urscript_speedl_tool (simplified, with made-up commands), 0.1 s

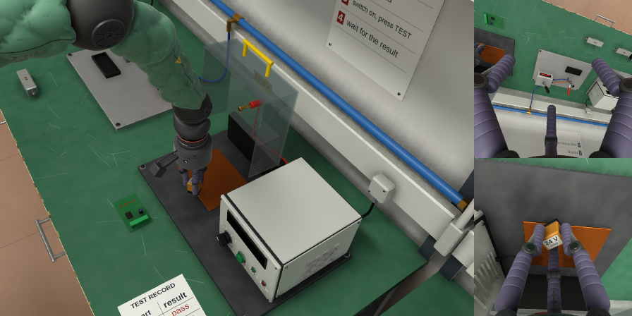R -61 803 659, 0 100 -1, -95 0 31, 26. L -469 333 833, 0 100 0, -98 0 19, 102. Camera 861, 4 73 68, 100 -5 0

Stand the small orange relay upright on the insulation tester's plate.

right: speedl(in_tool([-0.151, -0.039, 0.040, 0.00, 0.01, -0.08]), a=5)
right: rq_move(204)
left: speedl(in_tool([0.000, 0.000, 0.000, 0.00, 0.00, 0.00]), a=5)
left: rq_move(0)
